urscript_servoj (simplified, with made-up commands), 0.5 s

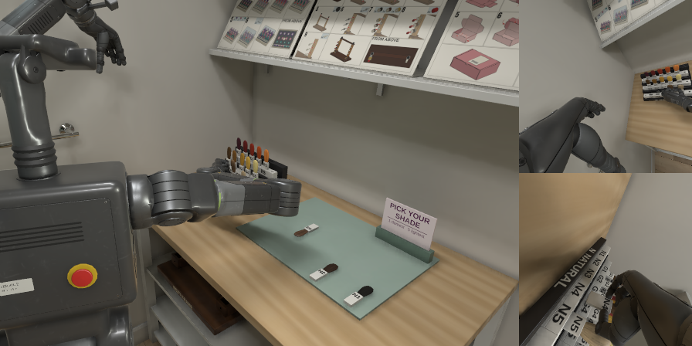R joints 52 69 -60 106 -7 -65 9, 567 -507 99, 34 -91 -25, 93 35 -3, 10, tips 17 29 107, 18 64 108, 7 45 62, -10 43 55, -22 42 51. L joints 136 -9 -69 39 89 -90 25, 512 -122 508, 7 -4 -100, -86 50 -8, 96, tips 15 12 123, 21 -106 124, 4 -106 125, -13 -107 122, -28 -104 102. Torso joints 222. Base. Camera -660 -179 650, 87 -30 -39, -31 -95 3
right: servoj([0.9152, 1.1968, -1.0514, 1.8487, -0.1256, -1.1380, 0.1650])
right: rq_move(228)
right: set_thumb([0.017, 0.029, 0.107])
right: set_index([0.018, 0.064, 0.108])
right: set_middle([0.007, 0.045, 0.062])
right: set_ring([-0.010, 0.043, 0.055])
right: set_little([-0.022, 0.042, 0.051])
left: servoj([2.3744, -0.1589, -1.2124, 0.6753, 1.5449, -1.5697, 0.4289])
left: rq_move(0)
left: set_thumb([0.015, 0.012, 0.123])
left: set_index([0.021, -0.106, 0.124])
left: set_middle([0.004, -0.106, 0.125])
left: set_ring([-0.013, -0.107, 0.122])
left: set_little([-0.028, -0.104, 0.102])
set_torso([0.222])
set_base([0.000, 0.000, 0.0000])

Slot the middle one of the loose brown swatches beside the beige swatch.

right: servoj([0.9072, 1.2011, -1.0550, 1.8284, -0.1380, -1.1073, 0.1689])
right: rq_move(255)
right: set_thumb([0.018, 0.035, 0.104])
right: set_index([0.019, 0.056, 0.105])
left: servoj([2.3737, -0.1592, -1.2123, 0.6741, 1.5451, -1.5695, 0.4278])
set_base([0.000, 0.000, 0.0003])
